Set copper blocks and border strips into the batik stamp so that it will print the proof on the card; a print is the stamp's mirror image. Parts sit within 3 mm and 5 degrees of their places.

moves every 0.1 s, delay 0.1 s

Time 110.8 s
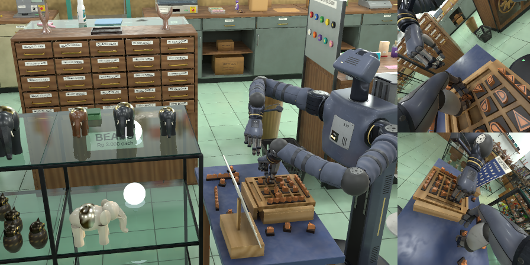C524 R564728706500600500482500402026t515526624i523567626m506567626r490540566l479539560e578687809 L576741671497600502516503401016t515467624i524437625m506437625r490457556l478458550e632698588

R488509471500505500500 L498485481499500502500t500504500l500501503e508489492
R484512460500508500500e472498463 L497489464499501503500m500499500r500502507l501502506e518494485
R482513455500510500500 L496494454499501504500r500500504l501501503e523500483
R481512454500512501500 L496498451499501505500t500501500r500500502l500500502e524503484
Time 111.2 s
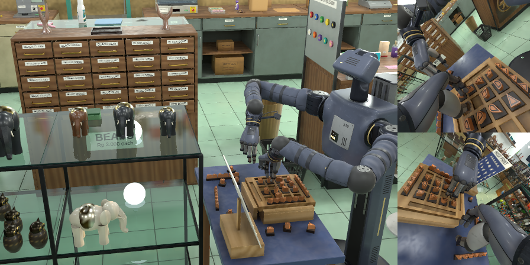C524 R557733691500600500472500404026t515526624i523567626m506567626r490540566l479539560e567687795 L574736658493600501515502401021t515471624i524435625m506435625r490459562l479461556e639695583

R481513455500513501500 L496501452499501506500r500500502l500500502e524502485
R481512455500514501500 L495501453499502506500l501501503
R481513455500514500500 L496501452498502506500
R481513454499514501500 L496501451498501507500r500500502l500500502
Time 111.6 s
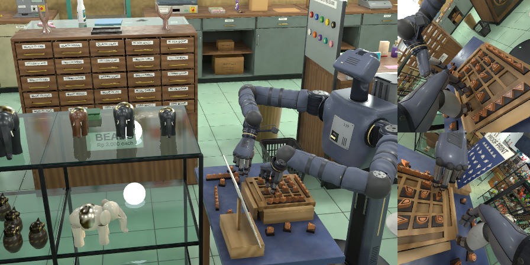C524 R549739672501600501453501412026t515526624i523567626m506567626r490540566l479539560e558689774 L572736637484599500512502401022t515472624i524435625m506435625r490459564l479461559e649697577

R481513455499514501500 L496501451498501507500
R481513455500514501500e494504450 L496501452498502507500r500501501
R480513455500513501500 L496506454499502506500r500501501e513503495
R480513455499512501500 L496512457499501505500e512502496
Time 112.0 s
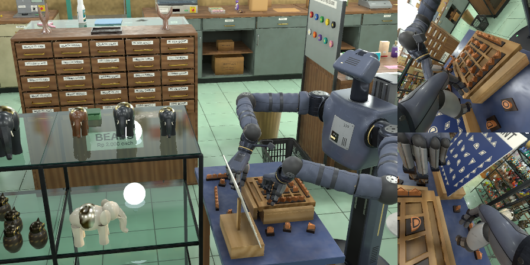C524 R541744652500600501437501423026t515526624i523567626m506567626r490540566l479539560e556691752 L569738616473596498510501400022t515472624i524435625m506435625r490460566l478461560e657699574

R481514456499511501500 L497524466499501505500
R483514460500509501500 L498534478499501504500
R487513472500506501500 L499529489499500503500
R493511485 L500519497
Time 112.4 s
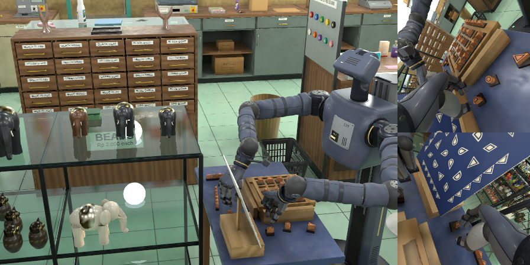C524 R534750635500600501427500431026t515526624i523567626m506567626r490540566l479539560e558695733 L568749605468595498509501400022t515472624i524435625m506435625r490460566l478461560e660704573

R497506496499502500500 L500509501
hold
hold
hold
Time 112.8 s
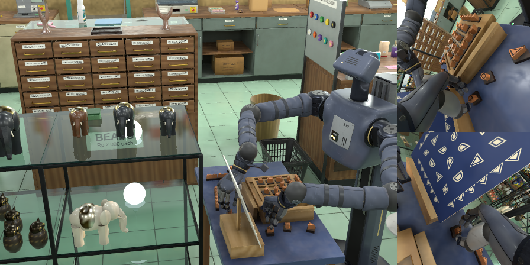C524 R533752634500600500426500433026t515526624i523567626m506567626r490540566l479539560e559696731 L568752605467594497509500400022t515472624i524435625m506435625r490460566l478461560e660705574

R500508499t500504500i500495500m500495500
R499516500t500505500i500494500
R499514500500499500500i500494500m500494500
R500507500t500504500i500493500m500494500
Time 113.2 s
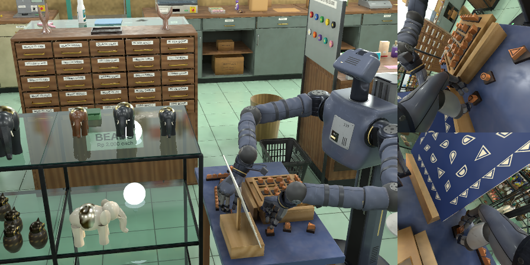C524 R533757634500600500427500432016t515530624i523562626m506562626r490540566l479539560e559699731 L568752605467594497509500400022t515472624i524435625m506435625r490460566l478461560e660705574

R501502500t500504500i500494500m500494500
Rt499500500i500497499m500499499
Rt500505498i500498498m500498498r500500499l500500499
Rt501510497i499496498m500497498r500500497l501500498
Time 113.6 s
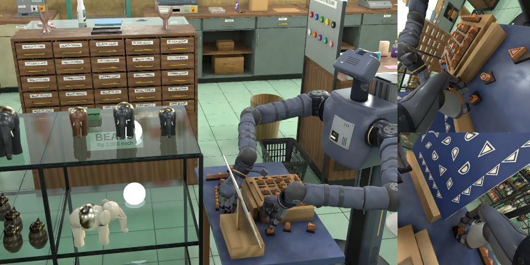C524 R533757634500600500427500432013t515530625i524559625m506559625r490540566l479539560e559699731 L568752605467594497509500400022t515472624i524435625m506435625r490460566l478461560e660705574

Rt501511497l501500497
R500498500t501507498r500500497
R500491500r500500497l501500497
R500481501r500500497
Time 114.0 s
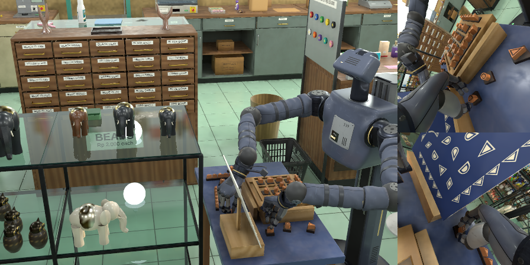C524 R533756634500600500427500432012t515532624i524559625m506559625r490540562l479539556e559698731 L568752605467594497509500400022t515472624i524435625m506435625r490460566l478461560e660705574

R501467502500498501500r500500497l500500498
R504458505500497500500r500500497l500500498e496475508
R511459513500495500500 Le499499500
R520467520500494500500r500501498l500501498
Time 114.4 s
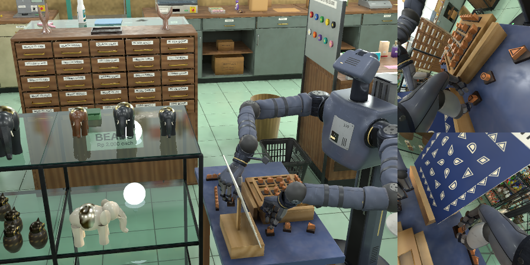C524 R535740637499600500430499429012t515532624i524559625m506559625r491540559l479539554e557689736 L568752605468595497509500400022t515472624i524435625m506435625r490460566l478461560e660705574

R532480520499494500500
R543494516500494500500t501508498m500496498
R548500507500494500500t501510497i499495498m500495498r499501499l500501499
R550501499500495500500
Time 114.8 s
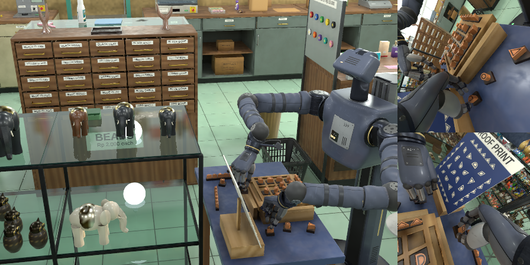C524 R552735643498600498437498423011t515532624i524559625m506559625r490541558l479540552e556687743 L568752605467595497509500400022t515472624i524435625m506435625r490460566l478461560e660704574

R549503495500495500500l500501499
R545504494500496500500r500501499l500501499
R530508496500497500500
R515510498t501508498m500496498r500501499
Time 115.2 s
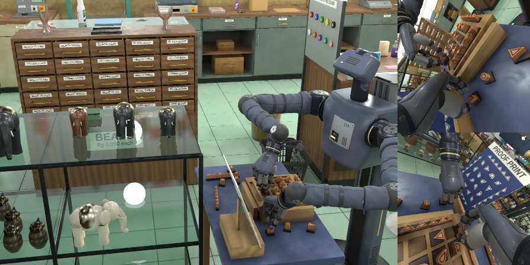C524 R570737641498600498441497419011t515533624i524559625m506559625r490542556l478541551e557688738 L568752605467594497509500400022t515472624i524435625m506435625r490460566l478461560e660704574

R505507500t501507499i499496499m500497499r500501499
R501503500500500499500t501506499
Rr500501500
hold
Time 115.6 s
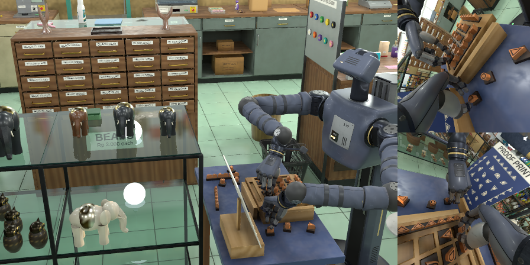C524 R571739641499600498441498419012t515532624i524559625m506559625r490543556l478542551e557689738 L568752605467594497509500400022t515472624i524435625m506435625r490460566l478461560e660704574

L500501500t500496500i500502500m500504500
R499501500501500499500 L500509500i500503500m500505500
R499503500502500499500 L501515500500501500500t500496500m500505500
R500506499 L501513500t500496500i500503500m500505500
R500507500e500501498 L500507500t500496500i500503500m500505500
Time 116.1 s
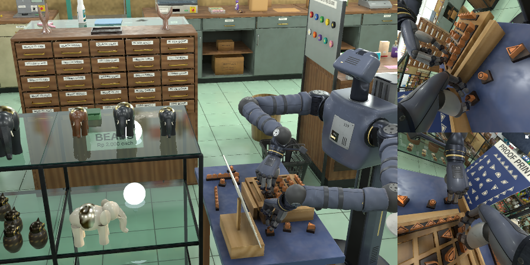C524 R571740641500600500441500419012t515532624i524559625m506559625r490543556l478542551e557690737 L568756605467595498508500400014t515468624i524438625m506440625r490460566l478461560e660706574

R500507501e500500499 Lt500496500i500503500m500502500
R500506501 Lt500501500i500503501m500499500
R500504500 Li500503501
Li500505500
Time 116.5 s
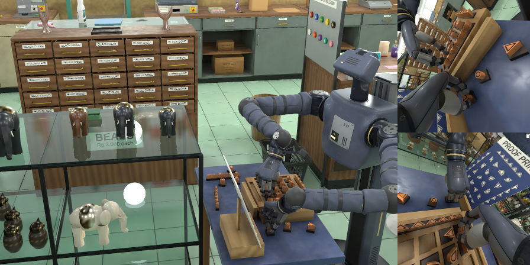C524 R571743641500600500442500419012t516532624i524559625m506559625r490543556l478542551e557690737 L568757605467594498508500400011t515467625i524441626m506441626r490460566l478461560e660707574

Rt501508498 Lt500495499i500501499m500503499
Rt501509497m500496498 Lt501489497i499502498m500505498r500499498l501500498
Rt501507498m500497499 L500499499t501492498i499500499m500504499r500500497
R500500500t500502500i500499500m500499500 L500493500500498500500i499502499l501500497
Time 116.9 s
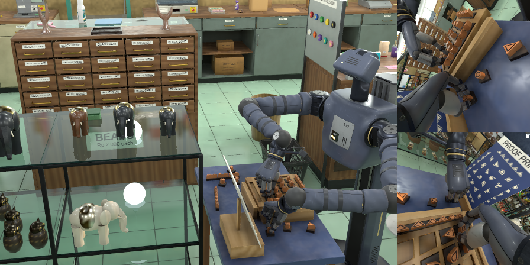C524 R571743641500600500441500419011t516532624i524559625m506559625r490543556l478542551e557690737 L568757605467595498508500400009t515466624i524442625m507442625r490460565l479461559e660707574

R500499500t500499500i500501500m500501500 L499486501500495500500t500493498i499504499m499504498r500500497
R500498500t500498500i500502500m500502500 L500482502500490500500t500492498r500500497l500500497
R500498500t500497500i500504500m500504500 L501481502500485500500r500500497
R500496500t500496500i500504500m500505500 L501482502500482500500r500500497l500500498e513486494
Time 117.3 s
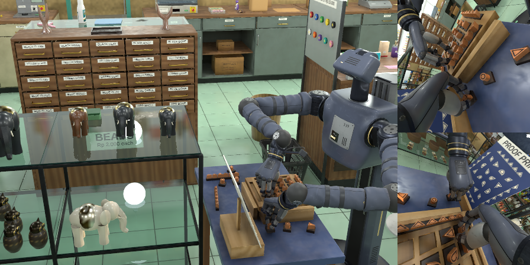C524 R571743641500600500441500419015t515530624i524561626m506561625r490543556l478542551e557690737 L568751605468595494519500402009t515466624i523442625m506442625r491460561l479461556e663704572

R500493500t500495500i500506500m500506500r500498503l500499504 L501484503500481500500r500500497l501499498
R500489501500499500500t500498500r500497504l500499503 L501485504500481500500
R499485503500498500500r500498506l501498506 L502486505501481500500
R496485509500494500500l500499503 L502487506501481500500r499499499l500499498
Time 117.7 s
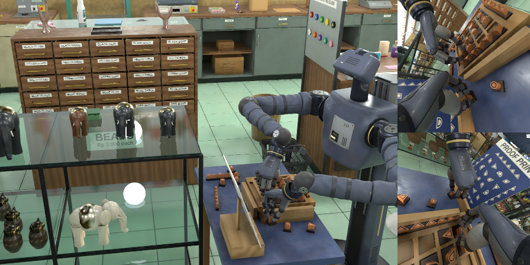C524 R571739641500600500442500418025t515526624i524567626m506567625r490541559l478541554e557688738 L569744606471595485546500411009t515466624i523442625m506442625r491460558l479460553e668699571

R493487514500491500500l500500503 L502488506500481500500
R491493518500490500500r500500502l500500502 L502489507500481500500
R491498519500490499500r500500502 L503490508500481500500t500492498r500499499l499499499
R491502518500490499500r500500502 L504492508501481500500
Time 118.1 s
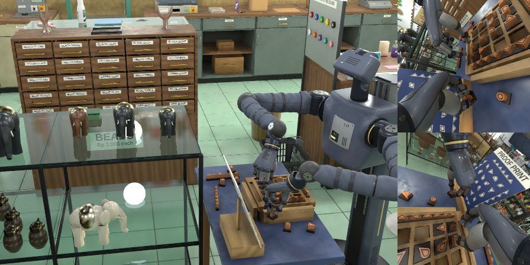C524 R567735647499600500453500412025t515526624i524567626m506567625r490540563l478540558e556687748 L570739608476595478569501428009t515466624i523442625m506442625r490459558l479459552e670695570

R492503516500490500500r500500502l501500501 L504492508501481500500t500490497i499505498m500505498r500499499
R492503516500490500500e500501522 L504494508500481500500t500489497m500506498r500499499
R493502515500490500500e501498519 L503495509500481500500l501500500
R493503515500490500500 L503495510501481500500r500499499e488496503
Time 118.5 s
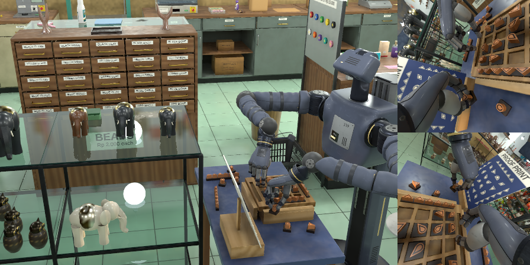C524 R564736654500600500467500406025t515526624i524567626m506567625r490540566l479539559e556687758 L572736611483595473587501450008t515465624i523442625m506442625r490458556l478458551e668694570

R493503514500490500500 L504496510501481500500m500506497
R493502513500490500500 L504496509500480500500
R494503514500490500500 L504498509500481499500
R493503513500490500500 L504497509500481500500
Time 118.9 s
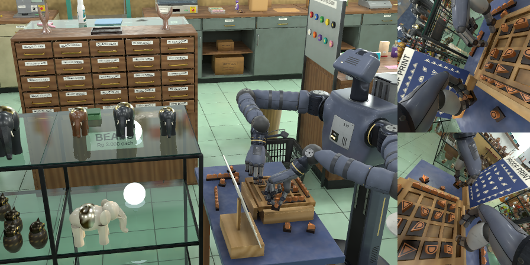C524 R561737660499600500482500402025t515526624i524567626m506567625r490540566l479539559e557689765 L574735615492595470597501477008t515465624i523442625m506442625r490457556l478458551e662693572

R493503513500490500500 L504498509500481500500
R494502513500489500500 L504498510500481500500
R494502513500489500500 L504498509500481500500
R494503512500490500500 L504498509500481500500
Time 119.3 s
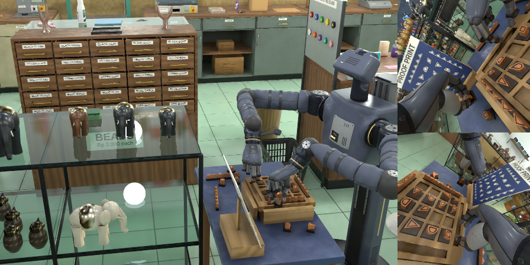C524 R558738666499600500498500400025t515526624i524567626m506567625r490540566l479539559e558691771 L576734619500595469600502506008t515465624i523442625m506442625r490457556l478458551e653693575

R493503512501490500500 L504498509500481500500e476496512
R494503513501490499500 L504498509500481499500e477495511
R494502513500490499500 L504499509500481499500
R494502513500490500500 L504499509500481500500e478497513
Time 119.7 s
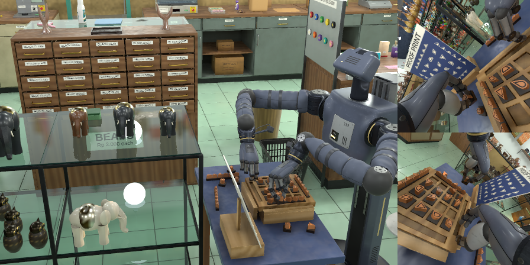C524 R556740671500600500513500401025t515526624i524567626m506567625r490540566l479539559e559693774 L578733623509595471594501534008t515465624i523442625m506442625r490457556l478458551e643692580

R494502512500490500500 L504497509500482500500e479487513
R494503513500490500500 L505498509500482500500e481478514
R494502513500489500500 L504498509500481500500e482475514
R494503513500489500500 L504498509500481500500e482476517
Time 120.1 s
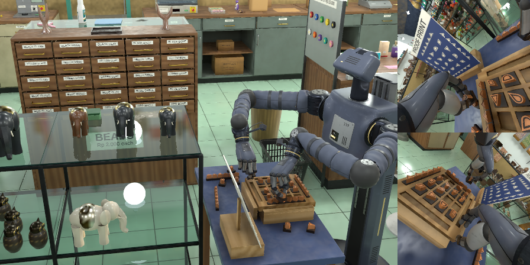C524 R553740677500600500528500404025t515526624i524567626m506567625r490540566l479539559e560695777 L581733627516595475581502559008t515465624i523442625m506442625r490457556l478458551e635684586

R493503513500490500500 L504498509500481500500e483477518
R493502513500490500500 L505498509500481500500e486477516
R494502514500490500500 L505498509501481500500e487476518
R494503514501490500500 L505497509501481500500e489475518
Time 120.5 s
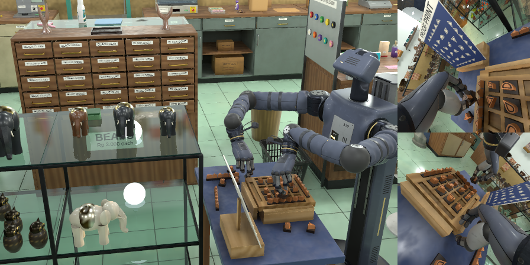C524 R550741683500600499543500410025t515527624i524567626m506567625r490540566l479539559e560696779 L583732631522596481561502579008t515465624i523442625m506442625r490457556l478458551e629674593

R493503514501490500500 L505497510500481500500e489477519
R492503514500490500500 L505498510500481500500e490478520
R492504515500490500500 L506499510500481500500e492478520
R492506516500490500500 L506500511500482500500e493479520
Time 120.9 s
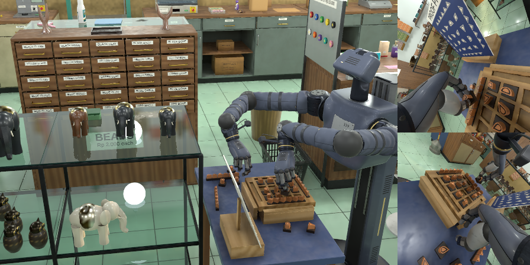C524 R547743689500600500556500417025t515527624i524567626m506567625r490540566l479539559e561698780 L585731635526596488536502593008t515465624i523442625m506442625r490457556l478458551e625664602

R492507517500490500500 L506501512500482500500e493480521
R493510516500490500500 L507503512500481500500t501488496i500504499e493481522
R493512514501491500500 L507505511500481500500e494483521
R495514510501493500500 L505509509500482500500e494489518
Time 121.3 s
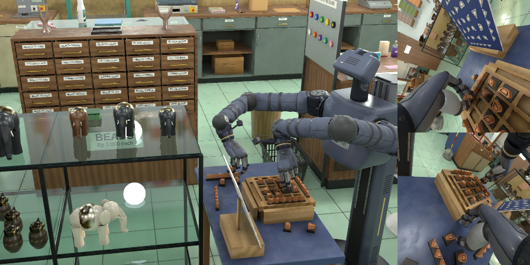C524 R544747696500600499568500427025t515527624i524567626m506567625r490540566l479539559e561699781 L588732641528596496508502600008t515465624i524442625m506442625r490457556l478458551e622656611

R497513505500494500500 L504513506500483500500e493500512
R499510502 L503514503501488500500e494507505
R500506500 L501512501501493500500
R500503500 L500507500
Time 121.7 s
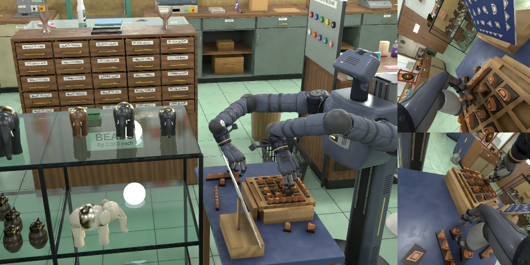C524 R542752698500600499573500432025t515527624i524567626m506567625r490540566l479539559e561701780 L590737644528596502487502599008t515465624i524442625m506442625r490457556l478458551e619657614

L500502500500499500500
hold
hold
R501508499t500504500i500495500m500496500 L500501498501501498500
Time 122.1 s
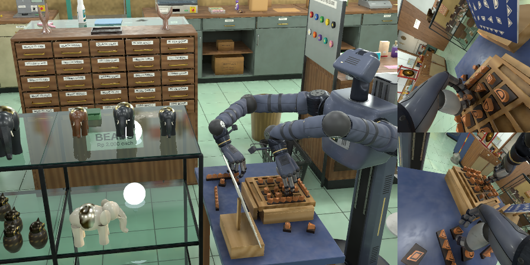C524 R542752698500600500573500432025t515527624i524567626m506567625r490540566l479539559e561701780 L590739644528596503485502599008t515465624i524442625m506442625r490457556l478458551e619658614

R501516499t500505500i500494500m500495500 L500504498501502497500
R501514500t500505500i500494500m500495500 L500506499501501498500
R500507500500499500500t500504500i500494500m500495500 L500507500
Rt500504500i500494500m500495500 L500507500
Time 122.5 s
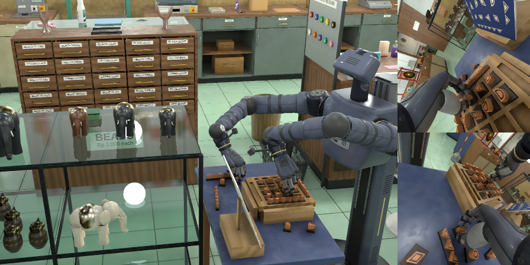C524 R543757698500600500573500432015t515531624i524561626m506562625r490540566l479539559e561703779 L589740643531595504486501599008t515465624i524442625m506442625r490457556l478458551e619660614

Rt499504500i500494500m500495500 L501506500
R501500500t499500500i500499500m500495500 L501504500
Rt500503499i499497499m500499499
Rt501508497i499495498m500498498r500500499l500500499 L500501500
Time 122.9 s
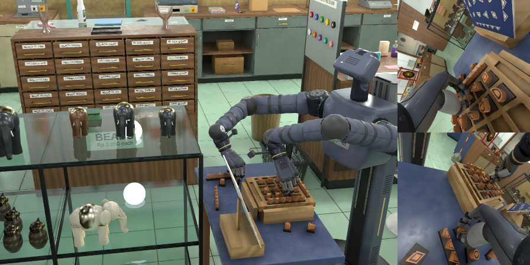C524 R543757698500600500573500432011t515532625i524557626m506558626r490540566l479539559e561704779 L590742643531595504486501599008t515465624i524442625m506442625r490457556l478458551e618661614

Rt501511497m500498498r500500497l500500497
R500499500i499495498m500497498 Lt501492498i499503499m500505498
R500492500500502500500m500496498r500500497 L500500500t500497499i500501500m500502499
R500482499500504500500i498494498r500500497l501501498 L500499500t500501500i500499500m500499500
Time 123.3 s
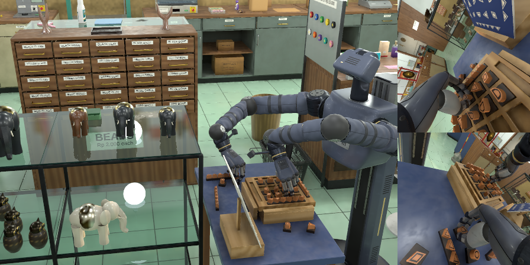C524 R543757698500600500573500432009t515534624i524557626m506558625r490540563l479540557e561703780 L590742643531595504486501599009t515465624i524442625m506442625r490457556l478458551e618661614

R502472498500509500500l501501498 Lt500502500i500498500m500498500
R503467497500514500500r500500497l501501498 L501497500t500503500i500496500m500497500
R506468494500517500500l500500498e503483513 L501492500t500503500i500496500m500497500
R509472491500519500500r500501497l500500498 L501486499500502500500m500497500r500500501l500500501
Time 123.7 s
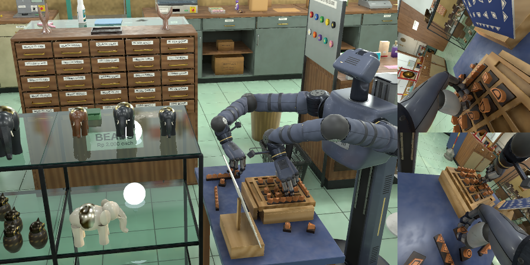C524 R544745697500600500561500421009t515534624i524557626m506558625r490540560l479541554e562698784 L590741643531595504486501599014t515468624i524439625m506439625r490457556l478458551e619660613

R512478488499519499500t502510497l500500498 L505483492500507502500r500500503l501502503
R513483486499518499500m500495498 L509484485500511503500r500501503l500501503
R515488485500518500500r499501498l500501499 L511491481500514504500r500502506l500502505
R516492484500519500500i499493498l500501499 L511498480500515505500r500501504
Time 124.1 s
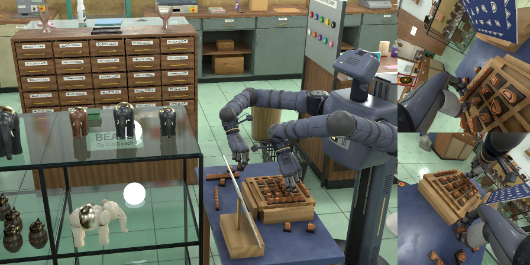C524 R549736692500600499537499407008t515534624i524557626m506558625r490541557l479541552e563694787 L592735639528596500498500600018t515470624i524437625m506437625r490458559l478459554e625655608

R516495484500519500500t501511497r500501499 L511502480500515505500r500500504l500500503
R515496484500518500500r500502499 L510503481500515505500r500500502l501500502e521493480
R516497483499518500500 L510504482501515505500r500500502e522494481
R516496483499519500500 L510504483501515504500r500500502l500500501
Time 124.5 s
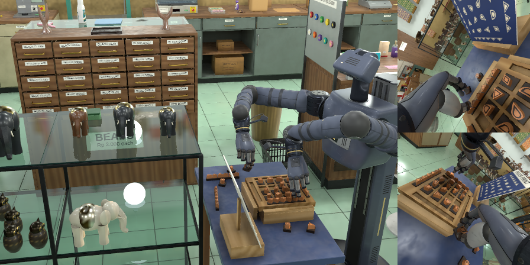C524 R555734685500600500510500401008t516534624i524557626m507558625r490543556l478542551e563691786 L596736630520598495521501598018t515470624i524437625m506437625r490459564l479460558e634652598

R517496484500519500500t501512496i498493497 L510503484501515504500r500500502l500500501
R516496483500519500500 L510503484502515504500r500501501
R516497483499519500500 L510504483502515504500r500501501
R517497483499518500500e493492481 L509505483502515504500
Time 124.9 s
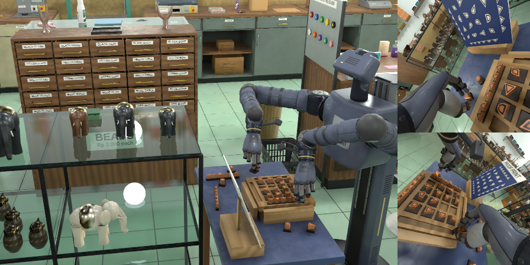C524 R562733677499600499482499402008t515534624i524557626m507558625r490543556l478542551e561688781 L600738623513599494543500591018t515470624i524437625m506437625r490459566l478460559e646653589

R517496483500518500500e492490475 L509506483503515504500e537515472
R518496482500519500500e492491469 L510508484503515504500e543527468
R520498480500519500500 L510513484503515504500e544535470
R520499478499519500500 L508515484503515504500e543534475
